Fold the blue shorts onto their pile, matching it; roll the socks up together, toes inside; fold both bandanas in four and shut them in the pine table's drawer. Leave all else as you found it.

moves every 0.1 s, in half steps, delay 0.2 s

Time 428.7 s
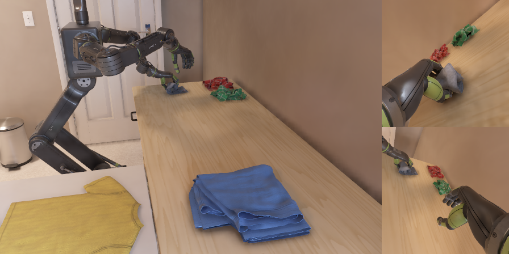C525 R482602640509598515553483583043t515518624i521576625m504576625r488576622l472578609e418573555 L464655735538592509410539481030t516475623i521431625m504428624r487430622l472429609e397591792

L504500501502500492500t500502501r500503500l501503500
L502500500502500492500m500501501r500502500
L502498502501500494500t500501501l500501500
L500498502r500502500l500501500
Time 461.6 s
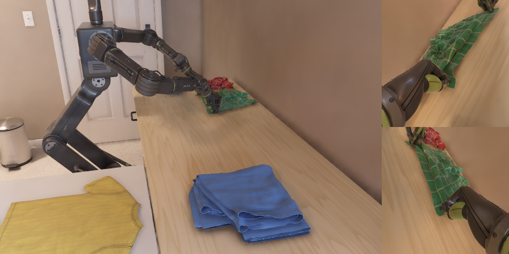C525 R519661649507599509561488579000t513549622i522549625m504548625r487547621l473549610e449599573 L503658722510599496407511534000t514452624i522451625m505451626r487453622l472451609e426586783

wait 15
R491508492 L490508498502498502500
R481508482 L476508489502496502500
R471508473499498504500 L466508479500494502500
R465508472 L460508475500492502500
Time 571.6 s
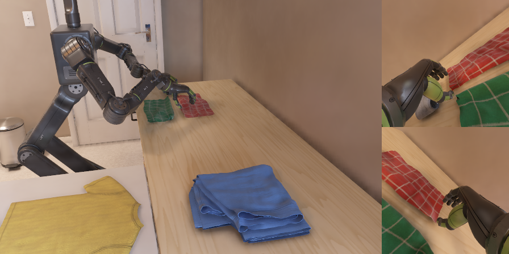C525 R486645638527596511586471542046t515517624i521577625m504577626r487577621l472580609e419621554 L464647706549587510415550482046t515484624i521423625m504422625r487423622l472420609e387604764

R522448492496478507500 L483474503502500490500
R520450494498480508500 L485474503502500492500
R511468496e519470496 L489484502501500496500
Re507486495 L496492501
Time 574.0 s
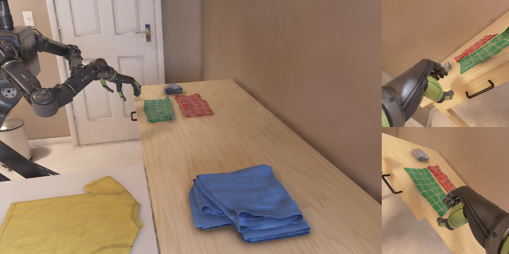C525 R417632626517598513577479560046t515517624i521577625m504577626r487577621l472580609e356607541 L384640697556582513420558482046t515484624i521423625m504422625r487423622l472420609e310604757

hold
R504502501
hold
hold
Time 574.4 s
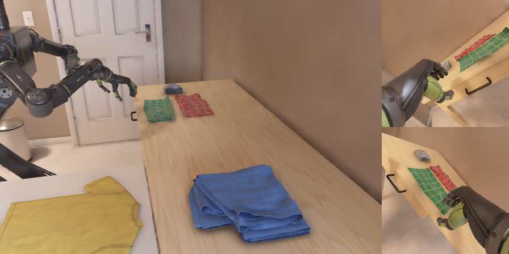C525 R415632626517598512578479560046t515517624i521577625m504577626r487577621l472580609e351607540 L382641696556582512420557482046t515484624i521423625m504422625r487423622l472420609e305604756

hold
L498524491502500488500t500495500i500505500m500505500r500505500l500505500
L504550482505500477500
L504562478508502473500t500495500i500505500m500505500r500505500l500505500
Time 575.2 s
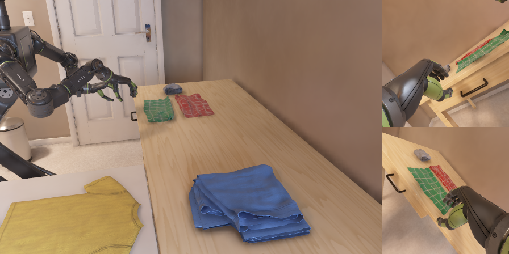C525 R414632626517598512578479560046t515517624i521577625m504577626r487577621l472580609e351607540 L385655691573566517436575486031t515477624i521431625m504430625r487431622l472428609e306617747

L519554477505502475500t500497499i500503499m500502499e513544446
L525550479505500477500t499501500i500499500m500501500e516538442
L530550482505500477500t499505501
L534546483505500477500
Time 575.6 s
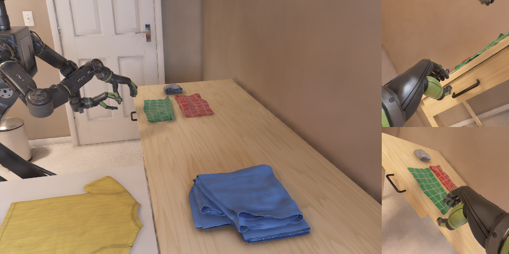C525 R414632626517598512578479560046t515517624i521577625m504577626r487577621l472580609e351607540 L389667687584550519451586489024t515472623i521434625m504432625r487431622l472429609e309627735

L534542485504500480500
L520524492502500488500
L506506499
hold
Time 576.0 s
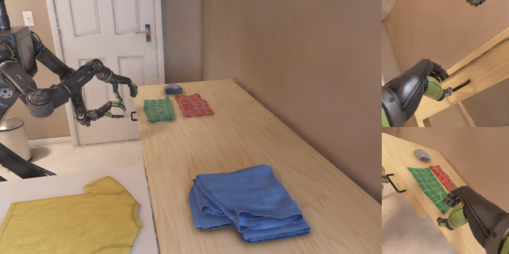C525 R415632626517598512578479560046t515517624i521577625m504577626r487577621l472580609e351607540 L396675683590538520463593492028t515475624i521432625m504432625r487431622l472429609e311632724

hold
hold
hold
L499498504
hold
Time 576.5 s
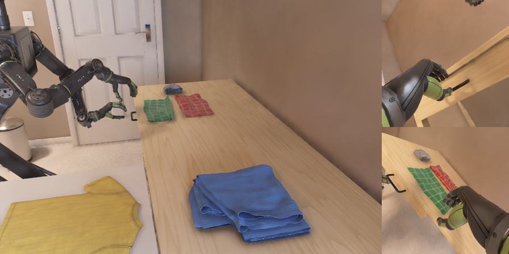C525 R414632626517598512578479560046t515517624i521577625m504577626r487577621l472580609e351607540 L396675683591537520464593492028t515475624i521432625m504432625r487431622l472429609e312633722

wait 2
L500500502
L504504503
L506506501
L508506502
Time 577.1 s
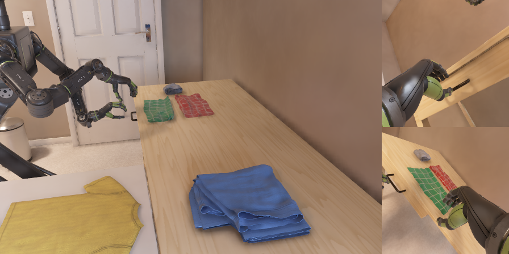C525 R414632626517598512578479560046t515517624i521577625m504577626r487577621l472580609e351607540 L396675684591537520463593492028t515475624i521432625m504432625r487431622l472429609e312633722

L508504502
L506504501
L507504504
L507504504
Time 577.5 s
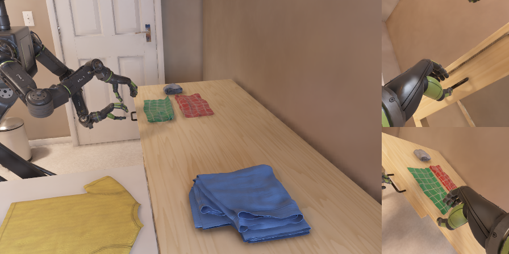C525 R415632626517598512578479560046t515517624i521577625m504577626r487577621l472580609e351607540 L399677684591537520463593492028t515475624i521432625m504432625r487431622l472429609e312634720

L507504504
L508504502
L508504502
L508504502
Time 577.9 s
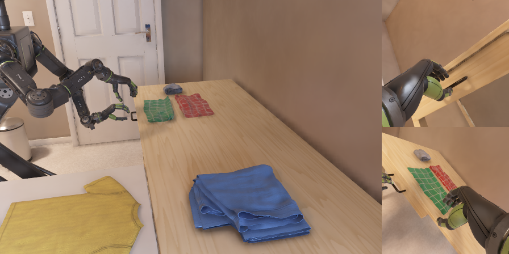C525 R414632626517598512578479560046t515517624i521577625m504577626r487577621l472580609e351607540 L400678685591537520463593492028t515475624i521432625m504432625r487431622l472429609e313634719

L507504504
L507502504
L509502504
L510502502
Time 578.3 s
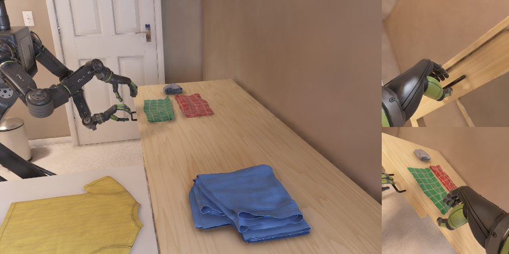C525 R414632626517598512578479560046t515517624i521577625m504577626r487577621l472580609e351607540 L403680685591537520463593492028t515475624i521432625m504432625r487431622l472429609e314634717

L508502502
L507502504
L509502504
L509502504
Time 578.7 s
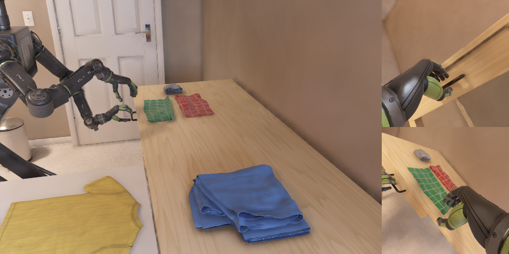C525 R415632626517598512578479560046t515517624i521577625m504577626r487577621l472580609e351607540 L405680685591537520463593492028t515475624i521432625m504432625r487431622l472429609e315634715

L509502504
L508500502
L508500502
L507500504
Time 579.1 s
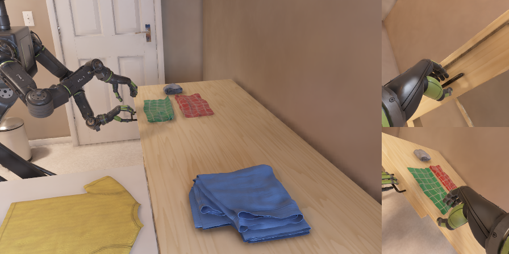C525 R414632626517598512578479560046t515517624i521577625m504577626r487577621l472580609e351607540 L407681686591537520463593492028t515475624i521432625m504432625r487431622l472429609e315634713

L505500503
hold
hold
hold
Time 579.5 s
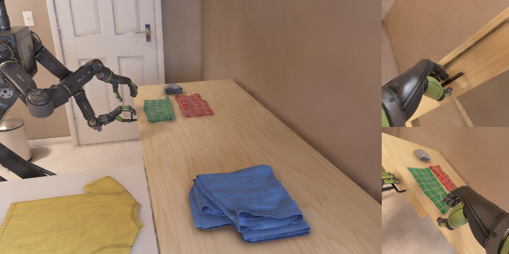C525 R415632626517598512578479560046t515517624i521577625m504577626r487577621l472580609e351607540 L409682687591538520463593492028t515475624i521432625m504432625r487431622l472429609e316634711

hold
Lt500495500i500504500m500505500r500506500l501505500
hold
Lt500495500i500505500m500505500r500506500l500505500
Lt500496500i500505500m500505500r500506500l500505500
Lt500496500i500505500m500505500r500506500l500505500
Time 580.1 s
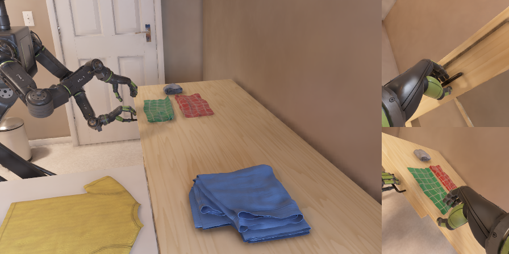C525 R414632626517598512578479560046t515517624i521577625m504577626r487577621l472580609e351607540 L409682686591538520463593492020t515471624i521435625m504436625r487436622l473433609e316634711

Lt500496500i500505500m500505500r500506500l500505500
Lt500496500i500505500m500505500r500506500l500505500
Lt500496500i500505500m500505500r500506500l500505500
Lt500496500i500505500m500505500l500505500
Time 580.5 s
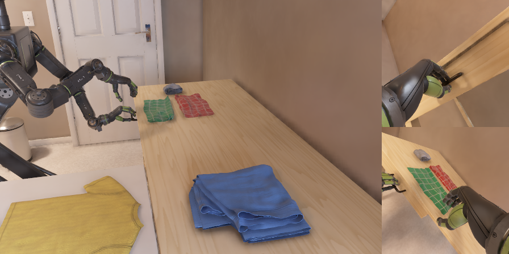C525 R414632626517598512578479560046t515517624i521577625m504577626r487577621l472580609e351607540 L409682686591538520463593492009t515466624i521441625m504442625r487443622l472439609e316634711

Lt500501500i500505500m500505500l500505500
Lt500493498i500503499m500501499r500503499l500505500
Lt502480492i499509496m500503497r501504498
Lt504468485i499514493m501506496r501505498
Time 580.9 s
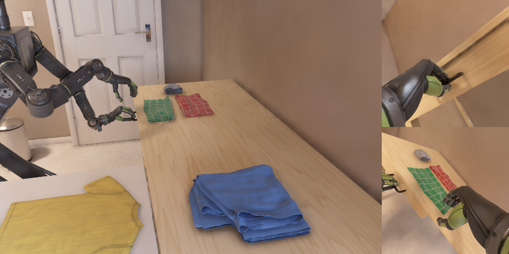C525 R415632626517598512578479560046t515517624i521577625m504577626r487577621l472580609e351607540 L409682686591538520463593492002t515465625i521447626m504448626r487448622l472446609e316634711

Lt504466482i499515492m501507496r501506497l501503499
Lt504467483l501504499
Lm500504498
Ll502505498
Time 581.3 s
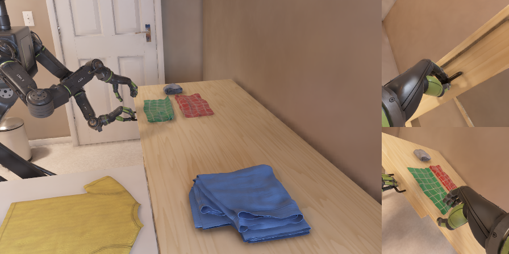C525 R415632626517598512578479560046t515517624i521577625m504577626r487577621l472580609e351607540 L409683687590538520463593492000t515461623i520450624m505451623r487449621l472447610e316635711

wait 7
L492494500m500505497r501504498l501503499
L490494500
L484494499
L476494497
L469494493
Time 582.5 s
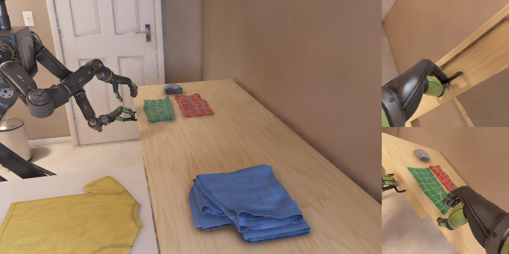C525 R415632626517598512578479560046t515517624i521577625m504577626r487577621l472580609e351607540 L409683687590538520463593493000t515461623i519450623m505451623r487449621l471447610e316635711

L461494492
L457494491
L457494491498500498500
L457494491
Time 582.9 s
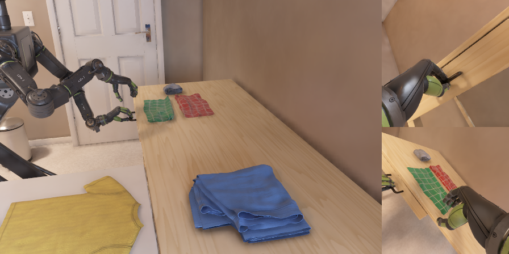C525 R415632626517598512578479560046t515517624i521577625m504577626r487577621l472580609e351607540 L405683686590538520463593493000t515461623i519450624m504451623r487449621l471447610e314635713

L457494491498500500500
L457494491
L457494491
L455494491
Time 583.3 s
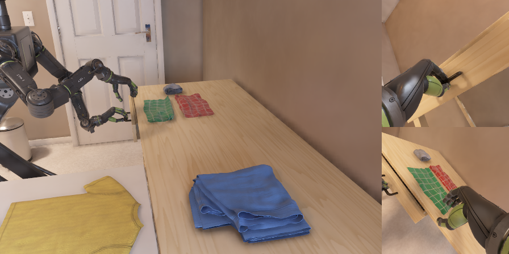C525 R415632626517598512578479560046t515517624i521577625m504577626r487577621l472580609e351607540 L398683684590537520463593494000t515461623i519450624m504451623r487449621l471447610e311636716

L457494491
L457494491
L457494491
L455494491
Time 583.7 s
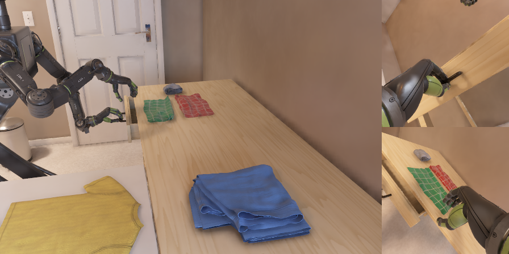C525 R415632626517598512578479560046t515517624i521577625m504577626r487577621l472580609e351607540 L391683683590537521463593494000t515461623i519450624m504451623r487449621l471447610e308637719

L455496491
L455496491
L457494491
L457494491
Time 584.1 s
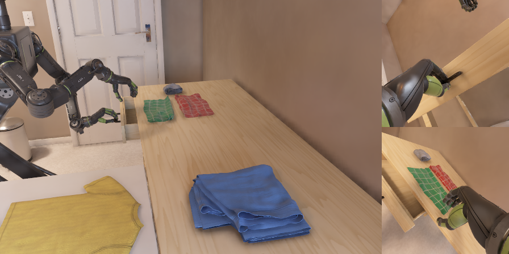C525 R415632626517598512578479560046t515517624i521577625m504577626r487577621l472580609e351607540 L385683681590537521463593494000t515460623i519450624m504451623r487449622l471446610e305638720

L457496491
L455496491
L455494491
L455494491
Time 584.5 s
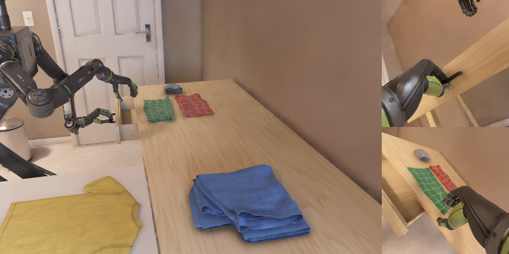C525 R415632626517598512578479560046t515517624i521577625m504577626r487577621l472580609e351607540 L378683680590537521463593494000t515460623i519450624m504451623r487449622l471446610e301639721

L457496491
L457496491
L455494489
L455496489
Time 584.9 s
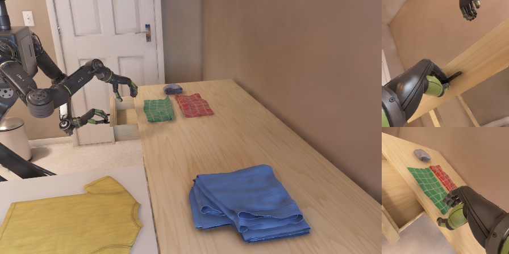C525 R415632626517598512578479560046t515517624i521577625m504577626r487577621l472580609e351607540 L371683678590537521463593494000t515460623i519450624m504451623r487449622l471446610e298640722

L455496489498502500500
L461494492
hold
hold
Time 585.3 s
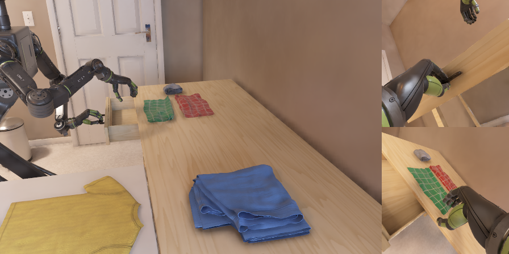C525 R415632626517598512578479560046t515517624i521577625m504577626r487577621l472580609e351607540 L364683677591537521463593494000t515460623i519450624m504451623r487449622l471446610e295641723

hold
L487494495
L483494494
L479494494
L477494493
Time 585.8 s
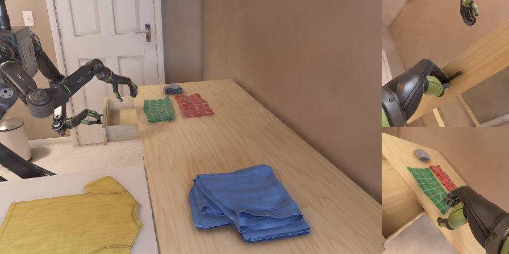C525 R415632626517598512578479560046t515517624i521577625m504577626r487577621l472580609e351607540 L362683677591537520463593494000t515460623i519450624m504451623r487449622l471447610e294641723

L477494493
L477494493
L477494495
L475494493
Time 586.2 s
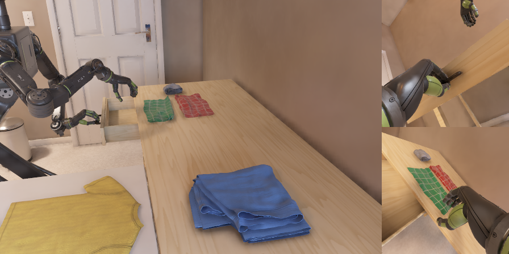C525 R415632626517598512578479560046t515517624i521577625m504577626r487577621l472580609e351607540 L360683676591537520463593494000t515460623i519450624m504451623r487449622l471447610e293641723

L477496493
L477494493
L477494493
L477494493
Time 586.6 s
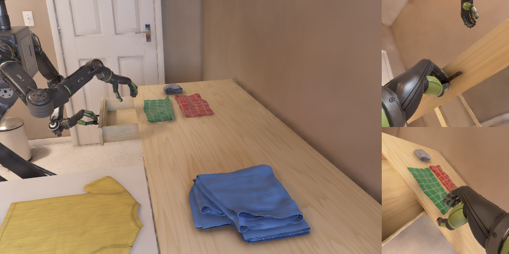C525 R415632626517598512578479560046t515517624i521577625m504577626r487577621l472580609e351607540 L358683676591537520463593494000t515460623i519450624m504451623r487449622l471447610e292642723

L477494493
L477494493
L477494493
L477494493
